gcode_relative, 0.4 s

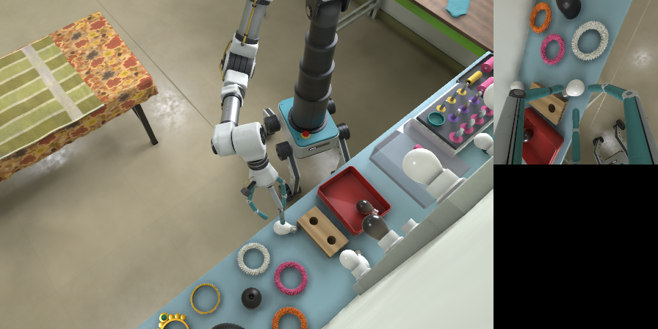R 590 -406 72, 47 11 -88, -87 -14 -48, 58, tips 0 -36 199, 30 18 199, -30 18 199. Base. Camera 973 -588 1194, -46 12 -88, 32 95 -4

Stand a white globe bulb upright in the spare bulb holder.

G91 G1 X1.7 Y0.6 Z-3.0 A0.0 B0.0 C0.0 S58.0
